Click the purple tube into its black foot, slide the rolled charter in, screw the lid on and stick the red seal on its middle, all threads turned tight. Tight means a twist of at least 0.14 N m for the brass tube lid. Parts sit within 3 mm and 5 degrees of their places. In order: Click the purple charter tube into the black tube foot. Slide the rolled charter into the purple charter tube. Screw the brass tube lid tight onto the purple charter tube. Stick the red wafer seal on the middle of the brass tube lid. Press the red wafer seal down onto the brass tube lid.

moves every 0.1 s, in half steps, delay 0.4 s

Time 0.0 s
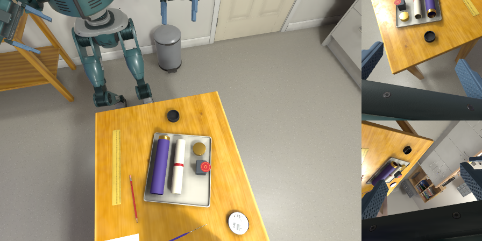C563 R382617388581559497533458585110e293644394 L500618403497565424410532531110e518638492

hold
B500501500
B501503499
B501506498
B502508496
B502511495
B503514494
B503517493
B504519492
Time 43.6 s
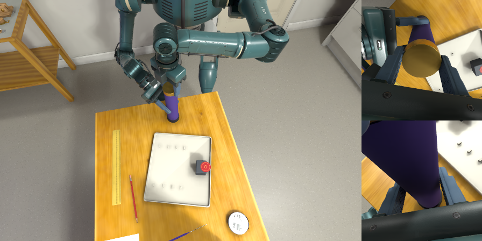C563 R493674347568559456445500416048e429682428 L491644347500600500558500419053e565603357

hold
L500500500500492500500
L500500500501452498500
L500500500501410498500
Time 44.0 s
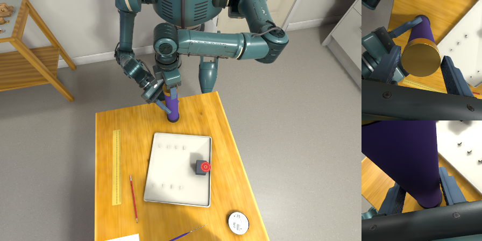C563 R493674347568559456446500416048e429682428 L491644347500600500532500405062e565604357

L500500500501392498500e504488501
L500500500500388500500
L500500500502388501500
L499500502503388499500
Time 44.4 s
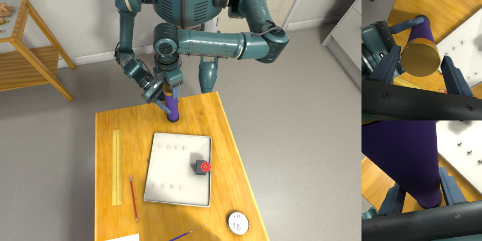C563 R493674347568559456446500416048e429682428 L491644347500600499563499422062e565603357

L500500500503388499500
L500500500501390498500
L500500500501388498500
L499500502502388501500
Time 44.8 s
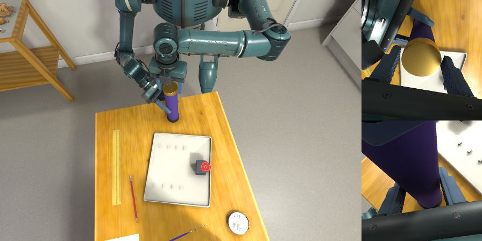C563 R493674347568559456446500416048e429682428 L491644347500600500600500497062e565601357

L500500500502390501500
L500500500501388498500
L500500500501388498500
L500500500502390501500
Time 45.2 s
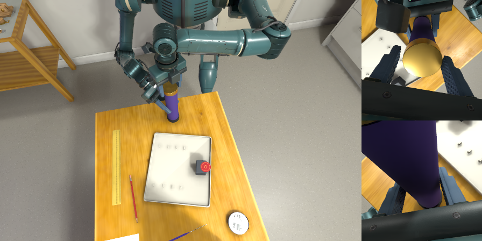C563 R493674347568559456446500416048e429682428 L491644347500600500568500573062e565600357

L500500500502388501500
L499500502501388498500
L499500502501390498500
L500500500503394499460
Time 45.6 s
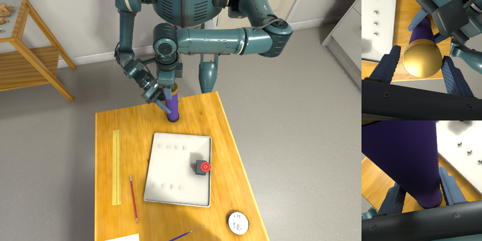C563 R493674347568559456446500416048e429682428 L491645346500600500489500599062e566598357

L501500498503412499460
L500498500500436500460
L500500500500466500460
L500500500500490500490
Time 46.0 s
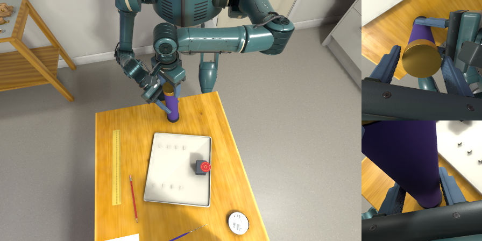C563 R493674347568559456446500416048e429682428 L491645347500600500419500558061e566596358

L500500500500500500490
L500500500500500500490
hold
hold
